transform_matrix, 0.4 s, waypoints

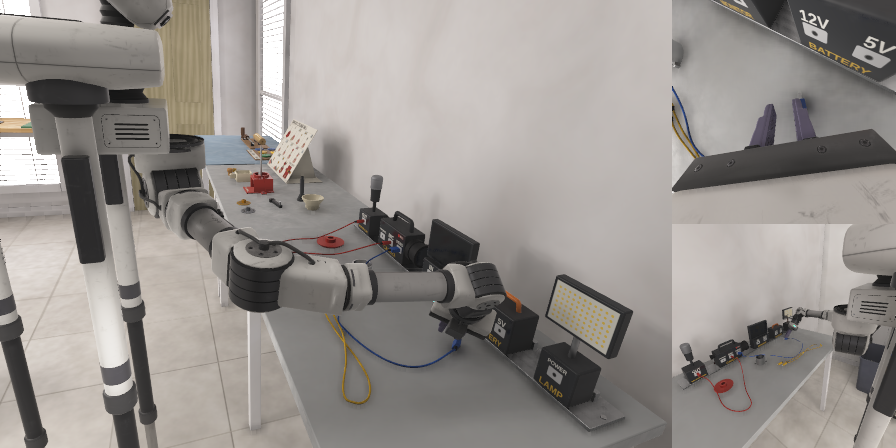R 769 -291 41, 26 54 -80, 72 -67 -21, 24. Base. Camera 250 -881 540, 35 87 -35, 93 -35 7
matrix: 0.645 0.717 0.264 0.769 0.520 -0.665 0.535 -0.291 0.559 -0.209 -0.802 0.041; gripper: 0.024
base: 0.000 0.000 0.000

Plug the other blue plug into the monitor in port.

matrix: 0.466 0.721 0.513 0.776 0.690 -0.659 0.300 -0.298 0.554 0.214 -0.804 0.027; gripper: 0.025
